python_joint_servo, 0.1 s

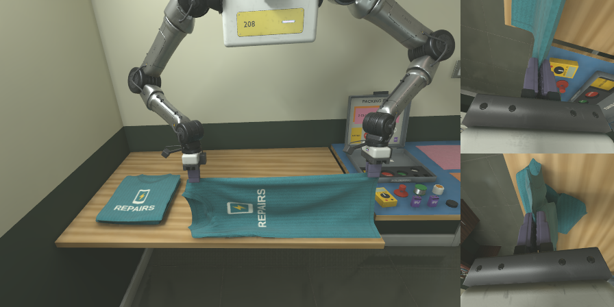R joints -19 44 -35 114 15 -66 -43, 222 -280 981, 15 0 -99, -99 1 -15, 4. L joints -4 61 -58 111 20 -52 -29, 227 345 981, 16 0 -99, -99 1 -16, 4. Torso joints 699. Base. Camera 1034 -102 1497, -89 -5 -46, -2 100 -6
right.servo_j([-0.337, 0.761, -0.608, 1.989, 0.254, -1.147, -0.754])
right.gripper.move(0.004)
left.servo_j([-0.064, 1.069, -1.006, 1.938, 0.356, -0.906, -0.506])
left.gripper.move(0.004)
torso.move(0.699)
base.move(0.000, 0.000, 0.000)

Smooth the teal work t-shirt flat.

right.servo_j([-0.400, 0.741, -0.600, 1.957, 0.173, -1.060, -0.739])
right.gripper.move(0.006)
left.servo_j([-0.128, 1.048, -1.002, 1.907, 0.239, -0.853, -0.446])
left.gripper.move(0.006)
torso.move(0.698)
